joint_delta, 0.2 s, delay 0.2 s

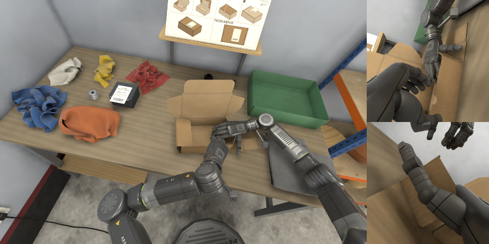R joints 60 29 -51 63 120 -67 -98, 579 -82 -10, 19 53 -83, -20 85 49, 23, tips 112 63 31, 22 106 124, 2 95 127, -13 87 121, -32 102 104. L joints 64 29 -61 131 26 -84 22, 461 19 107, 47 9 -88, -58 78 -23, 54, tips 15 -13 125, 21 -82 126, 3 -81 125, -13 -81 122, -27 -85 110. Torso joints 196. Base. Camera 211 214 734, 54 -14 -83, -16 -99 6

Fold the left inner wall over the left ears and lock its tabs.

R493495498491499500491497t500501500i501501499m501495500r500500500l500501499 L572614553341819688167507t500504500i500497500m500497500r500496500l500498500 B500500500
